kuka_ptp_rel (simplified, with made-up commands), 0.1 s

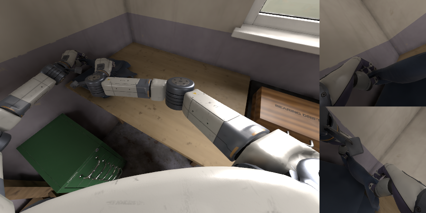R joints 74 -15 -87 61 -7 -74 87, 691 202 110, 67 0 -74, 74 3 67, 2, tips 18 45 121, 18 63 126, 4 59 126, -13 53 122, -28 55 109. L joints 65 49 -68 66 24 -7 55, 809 351 107, 69 -16 -70, -70 7 -71, 2, tips 22 -42 123, 28 -60 126, 3 -58 125, -12 -52 120, -28 -54 109. Torso joints 568. Base. Head -9 54. Camera 123 -11 490, 58 -9 -81, -15 -99 0

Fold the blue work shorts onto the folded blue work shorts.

R: PTP_REL {A1 -0.09, A2 0.68, A3 0.17, A4 0.71, A5 -0.09, A6 -0.53, A7 -0.09}
R: GRIP(0.0)
L: PTP_REL {A1 0.45, A2 -0.69, A3 -0.47, A4 -0.39, A5 0.22, A6 0.02, A7 -0.13}
L: GRIP(0.0)
SET_base({forward 0.0, left 0.0, turn_left 0.41})
